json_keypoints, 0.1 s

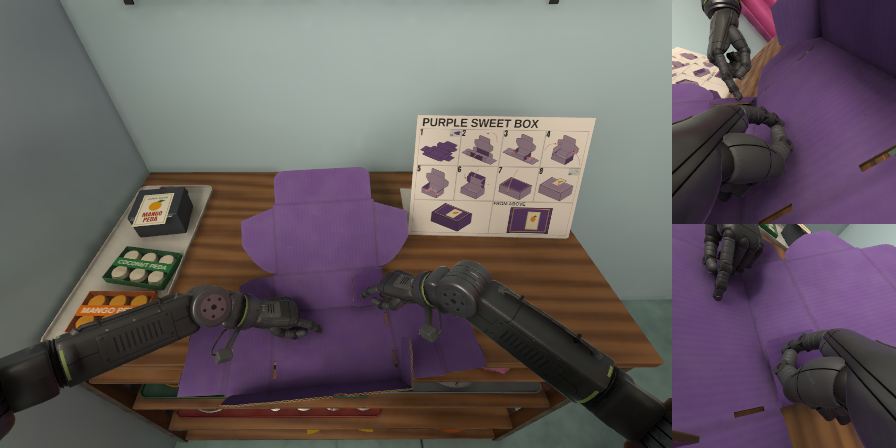R 464 -111 876, 6 7 -100, 63 77 9, 0, tips 28 66 80, 24 92 102, 4 33 54, -8 31 49, -18 32 46. L 428 84 834, 5 -22 -97, -21 95 -22, 0, tips 27 -66 79, 25 -95 100, 5 -34 54, -8 -31 50, -18 -31 46. Base. Camera 132 -2 1472, 69 -1 -72, -1 -100 0
{"right": {"points": [457.2, -119.4, 995.7, 457.8, -118.3, 875.2, 470.3, -102.8, 877.1], "thumb": [27.7, 65.6, 79.6], "index": [24.4, 92.0, 102.4], "middle": [4.2, 33.4, 54.0], "ring": [-8.2, 31.5, 49.5], "little": [-18.3, 31.8, 45.7]}, "left": {"points": [422.8, 110.2, 950.8, 426.2, 93.3, 831.7, 430.4, 74.3, 836.1], "thumb": [27.5, -65.5, 79.4], "index": [24.6, -95.3, 100.4], "middle": [4.7, -33.8, 54.0], "ring": [-8.1, -31.3, 49.5], "little": [-18.4, -31.0, 46.2]}, "base": [0.0, 0.0, 0.000]}

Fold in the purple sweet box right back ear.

{"right": {"points": [450.9, -145.8, 1002.4, 454.6, -138.4, 882.3, 464.2, -121.1, 885.3], "thumb": [28.5, 65.8, 78.8], "index": [24.2, 92.0, 102.0], "middle": [4.3, 32.7, 54.8], "ring": [-8.2, 30.9, 49.9], "little": [-18.6, 32.0, 45.4]}, "left": {"points": [420.7, 107.5, 939.2, 423.2, 96.7, 819.3, 427.1, 77.4, 822.8], "thumb": [27.5, -65.6, 79.3], "index": [24.1, -63.1, 106.2], "middle": [4.6, -32.9, 54.7], "ring": [-7.9, -31.1, 49.6], "little": [-17.7, -31.2, 46.2]}, "base": [0.1, 0.0, 0.000]}
